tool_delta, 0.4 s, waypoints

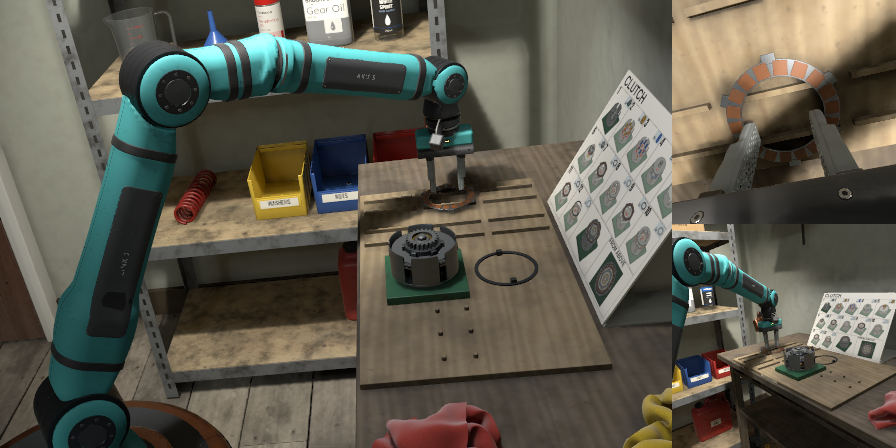R 133 742 1469, -1 100 0, -100 -1 3, 46. Camera 793, -6 48 88, 99 13 0

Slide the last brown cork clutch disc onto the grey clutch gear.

R501500511
